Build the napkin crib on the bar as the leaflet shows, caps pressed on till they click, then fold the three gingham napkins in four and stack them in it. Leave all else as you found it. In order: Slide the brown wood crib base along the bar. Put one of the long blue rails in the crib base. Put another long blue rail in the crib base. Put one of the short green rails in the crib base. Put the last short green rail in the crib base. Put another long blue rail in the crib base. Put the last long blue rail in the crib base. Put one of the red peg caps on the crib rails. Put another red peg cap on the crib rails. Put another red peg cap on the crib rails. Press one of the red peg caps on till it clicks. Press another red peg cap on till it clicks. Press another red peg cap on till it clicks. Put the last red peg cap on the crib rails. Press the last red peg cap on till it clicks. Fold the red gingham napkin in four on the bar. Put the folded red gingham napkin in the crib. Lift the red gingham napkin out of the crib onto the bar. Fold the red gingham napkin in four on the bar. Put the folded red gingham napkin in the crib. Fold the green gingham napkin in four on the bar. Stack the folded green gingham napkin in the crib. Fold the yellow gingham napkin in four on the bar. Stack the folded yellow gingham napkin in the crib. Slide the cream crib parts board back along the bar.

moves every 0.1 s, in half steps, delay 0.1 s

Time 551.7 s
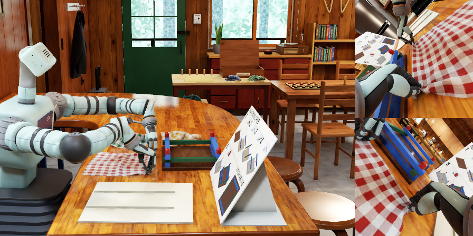C513 R469642650500600499599500515000t512539603i518542606m503539606e413594577 L470642704500600500461500592000t510466605i518460605m504459606e412605783

L496500499e524442467
R496500501502500500500 Le523448465
Le523454461
L494502499502500500500e526454453
Le526470455
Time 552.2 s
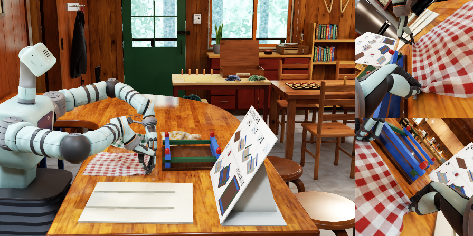C513 R469642651500600500599500515000t512539603i518542606m503539606e413594576 L470642704500600500461500592000t510466605i518460605m504459606e411584783

L496502501
hold
hold
R494500501
Ri496480489 Li497519490
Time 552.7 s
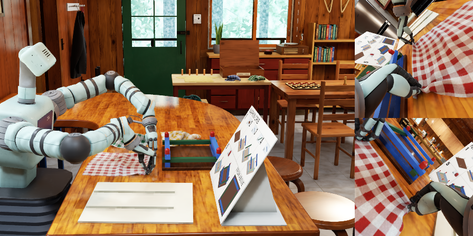C513 R469642651500600500599500515000t512539603i518542606m503539606e413594576 L470641704500600500461500592000t510466605i518460605m504459606e411576780

Rt503517491i497484492m501495496 Lt505477489i498514493m500508495
Rt501500498i499500499m501508500 Lt503494496i499498499m500495498
R496500501t500483502i500512500m500519501 L496504503t502512500i500485501m500487499
R498500502t501480502i499516501m501518501 L496504503500502500500t503516500i500481501m501485500
R498500500t501479502i498517499m501515499 L496502503t503519501i500483500m501487500
Rt500490500i499509499m501507499 L498500504t501510501i500490500m500491500
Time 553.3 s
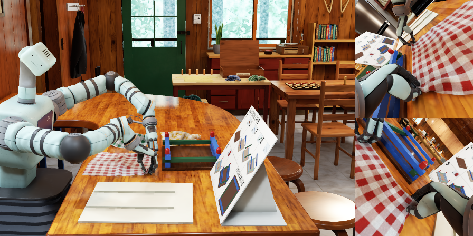C513 R469642650500600500599500515012t512528604i519551606m503554606e413594576 L470642704499600500462500592012t512473604i518449605m503448605e411577781

R496498499t500497500m500502499 L498500504502500498500t500503500m500495500
Rt500501500 Li500499500
R498500502 L496502503
L496502503500502498500
R498500502498502500500 L498502504
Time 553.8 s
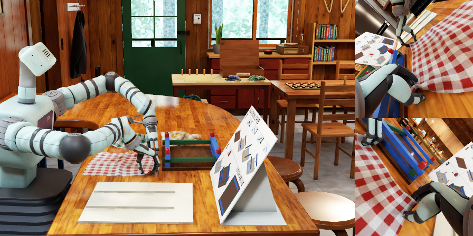C513 R470642650500600500599500515029t513519604i518560605m503560605e413594576 L470642705500600500462500593030t513482604i518440605m503440605e410577781

hold
R496500499500500500500 L496502503502502500500
R496500499 L496502503
R496500499
R496500499 L496500501
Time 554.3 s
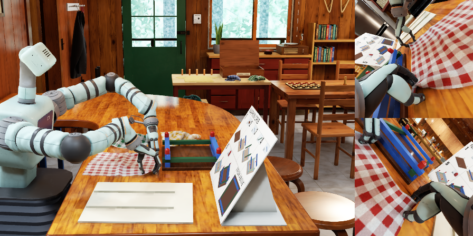C513 R470642650500600500599500515028t513519604i518560605m503560605e413594577 L471642706500600500464500593030t513482604i518440605m503439605e410578782

L498502504
R498500502 L498502504500502500500
hold
hold
hold
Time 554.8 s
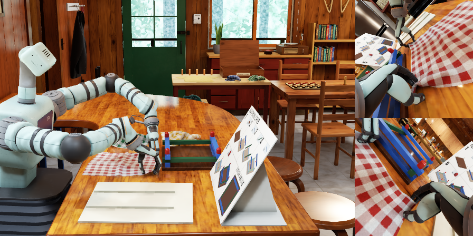C513 R471642650500600500599500515028t513519604i518560605m503560605e413594577 L471643707499600499465500594030t513482604i518440605m503439605e410579782

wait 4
L496502501m501500500
L498502502
hold
hold
R494484499 L494486499e526510469
R492468499 L492468499m499500500e524500469
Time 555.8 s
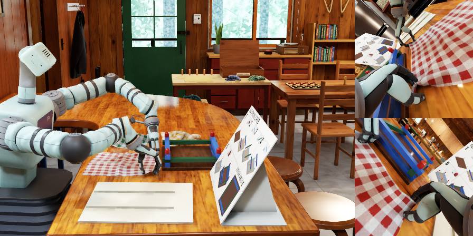C513 R471642650500600500599500515028t513519604i518560605m503560605e413594577 L471642707499600499465500594030t513482604i518440605m504439605e410579782

R488460498 L492460499e524506473
R488464498 L492462499
R492478501 L494478499
L496494501
hold
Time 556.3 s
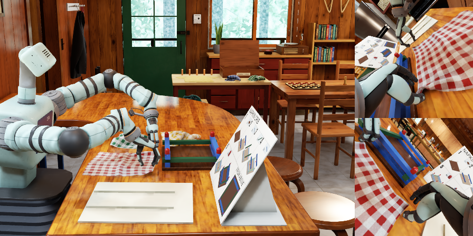C513 R470634649500600500599500515028t513519604i518560605m503560605e412589576 L471634707500600500465500594030t513482604i518440605m503439605e409574782

L496502499
hold
hold
hold
R487496504500494500500t500499500m500501501 L494498497502500498500
R477496505500488500500 L495496493502502498500
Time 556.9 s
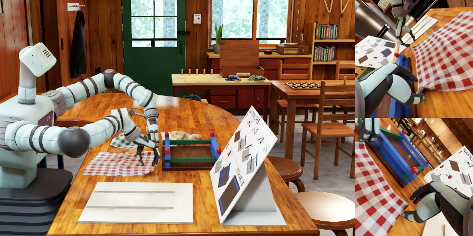C513 R470634649500600500599500515028t513519604i518560605m503560605e412589576 L471634707500600500465500594030t513482604i518440605m503439605e409574782

R469496508500482500500 L494496487500506498500
R463494509500478500500 L492494483500506500500
R458492511500476500500 L492494483502506500500
R458492511500476500500 L492494483502508498500
R460494511500476500500 L492494485500508498500
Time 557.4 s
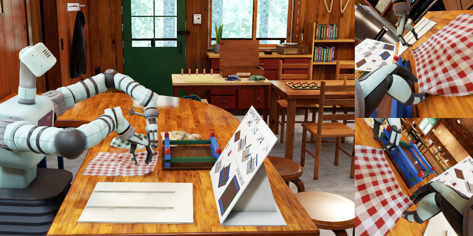C513 R462632651501600499595500532030t513518604i518560605m503561606e410589573 L470633704500600500470500595030t513482604i518440605m503439605e410574780

R460492511500474502500 L492494485500506500500
R460492513502474502500 L492496485500506500500
R460494511502476500500 L492498483500506500500
R460494511500476500500 L494500483500506500500
R458492511500476500500 L494500485500508498500
